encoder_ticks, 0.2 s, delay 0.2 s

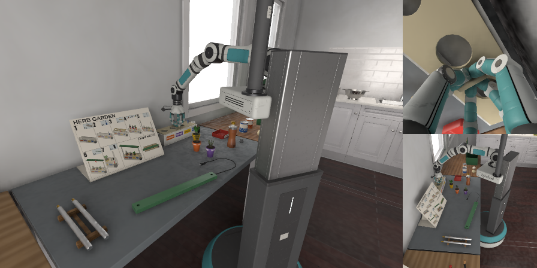R joints -24 77 53 0 49 84, 691 278 97, 1 0 -100, 51 -86 1, 7, tips 0 -5 145, 13 -6 140, 7 12 145, -7 13 145, -12 -6 141. Torso joints 877. Base. Camera -663 626 547, 87 -35 -35, -36 -93 4
1777,2927,2655,2044,2605,2999,7,0,-5,145,13,-6,140,7,12,145,-7,13,145,-12,-6,141,877,0,0,2048

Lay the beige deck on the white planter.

1777,2941,2644,2044,2601,2999,33,-2,24,120,15,8,139,-7,-24,110,5,-24,111,-11,13,137,877,0,0,2048
